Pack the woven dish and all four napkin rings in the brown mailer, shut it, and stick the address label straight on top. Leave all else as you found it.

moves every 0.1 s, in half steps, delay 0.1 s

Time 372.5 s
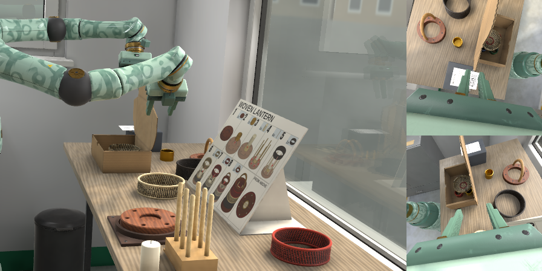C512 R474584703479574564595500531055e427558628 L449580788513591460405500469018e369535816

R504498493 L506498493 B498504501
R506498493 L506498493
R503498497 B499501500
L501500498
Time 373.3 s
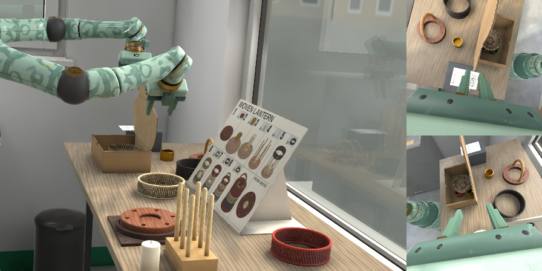C512 R474584703479574564595500531055e426558629 L449580788513591460405500468018e369535815

hold
R497512516500500500480 L498518491500500500517
R497524530 L499536483
R496530534 L499542481
R495530532 L503538484
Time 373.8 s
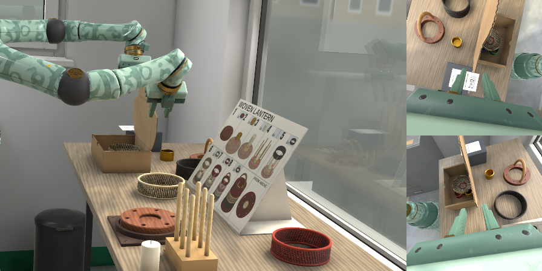C512 R474587707479574564595500531035e426560633 L449585786513591460405500468035e370539815

R492530527 L503538482
R490530526500498500500 L503538482
R490530526 L503536482
R491528524 L504532485
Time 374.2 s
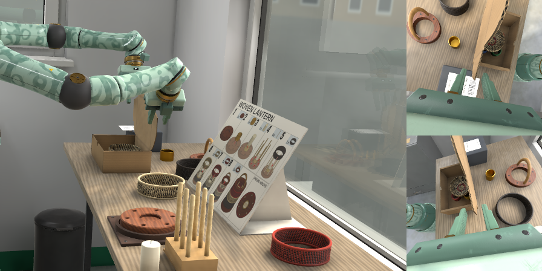C512 R473593712478574564595500532035e426563636 L450592783513591460405500468035e370542814

R494518515 L503520490
hold
R498498499 L498500499
hold
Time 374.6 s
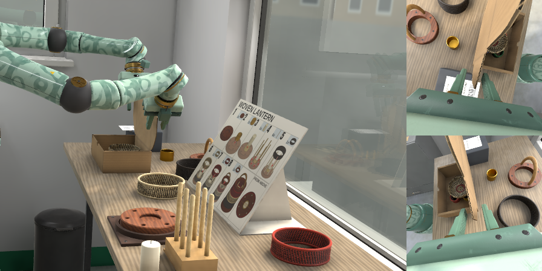C512 R471597716478574564595500532035e426565638 L451597781513591460405500468035e371545813

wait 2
L498498499
hold
L498498501
hold
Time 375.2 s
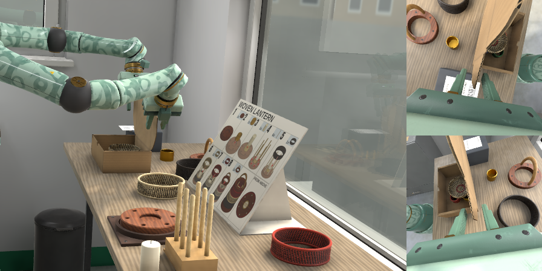C512 R471597716478574564595500532035e426565638 L450597781513591460405500468035e371545813

hold
hold
R498500499500500500465 L498498499498500499465
hold
hold
